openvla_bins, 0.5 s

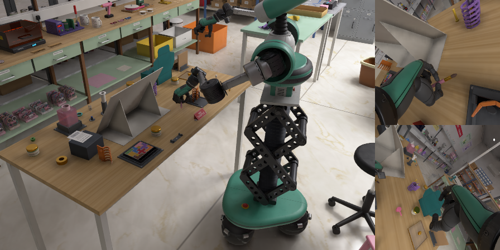R 83 -540 2102, -29 73 62, -94 -12 -31, 24, tips 16 20 106, 17 74 108, 6 43 74, -10 40 66, -22 39 60. L -39 -122 2015, 1 84 54, 99 -8 11, 0, tips 18 -35 107, 20 -54 109, 7 -44 64, -10 -42 57, -22 -41 52. Base. Camera 1004, 0 -85 -53

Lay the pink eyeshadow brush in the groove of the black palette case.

128 128 128 128 128 128 65 128 128 128 128 128 128 128 128 128 128 128 128 128 128 128 96 161 37 128 161 147 0 128 128 128 128 128 128 128 127 128 128 128 128 128 128 128 128 128 128
